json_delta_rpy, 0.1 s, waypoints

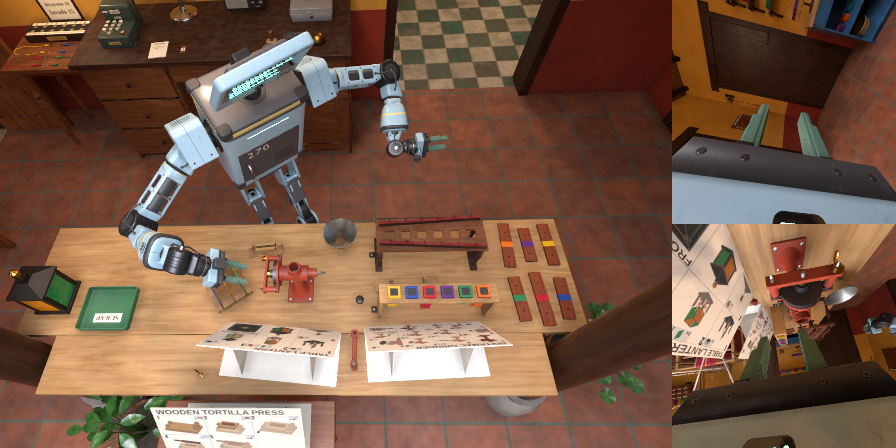R 493 -338 297, 38 66 -65, -87 50 0, 40. L 401 644 181, 48 88 2, 0 3 -100, 42. Base. Camera 1121 -338 1454, -45 26 -86, 57 82 -5

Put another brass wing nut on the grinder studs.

{"right": {"position": {"x": -0.5, "y": -0.2, "z": -0.1}}, "left": {"position": {"x": 0.9, "y": 0.4, "z": -0.3}, "rotation": {"roll": -0.1, "pitch": -0.2, "yaw": 0.0}}, "base": {"forward": 6.8, "left": -38.9, "turn_left": 0.2}}
